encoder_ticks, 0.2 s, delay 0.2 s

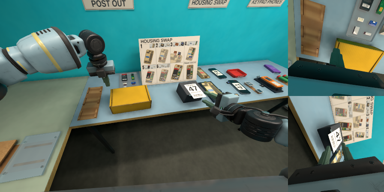R joints 118 84 -111 137 1 -45 -1, 514 -331 907, 91 12 -40, 39 4 92, 36. L joints 128 27 -95 75 94 -89 56, 620 170 929, 6 1 -100, 14 -99 0, 0. Torso joints 361. Base. Head -3 47. Camera 209 -4 1262, 68 -4 -73, -5 -100 0
3392,3009,791,3606,2059,1537,2035,36,3505,2355,969,2904,3117,1041,2685,0,361,0,0,2048,2014,2582

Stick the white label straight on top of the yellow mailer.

3350,3006,781,3591,1931,1543,2120,36,3505,2355,969,2904,3117,1041,2685,3,361,0,0,2048,2013,2582
